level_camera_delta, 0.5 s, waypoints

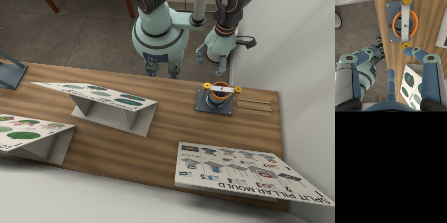R 145 490 367, 0 100 -1, -71 0 -70, 69, tips 0 -43 147, 37 21 146, -37 22 147. Base. Camera 731, -5 94 34, 100 6 0

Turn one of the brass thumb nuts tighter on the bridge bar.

R502489515501500500501t500500500i500500500m500500500
